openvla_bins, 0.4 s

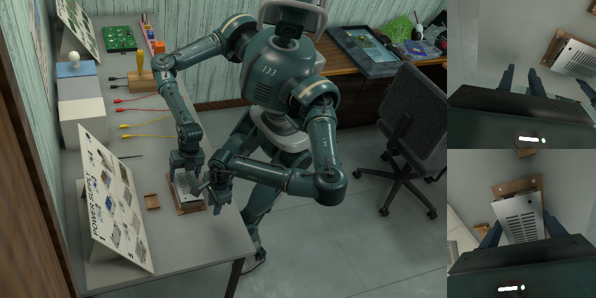R -139 98 1411, -17 71 69, 93 -11 35, 80. L -30 184 1268, -11 71 70, -42 -67 61, 30. Base. Camera 1129, 12 -70 -70

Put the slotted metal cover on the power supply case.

128 133 132 135 134 122 162 128 128 128 128 128 128 70 128 128 128
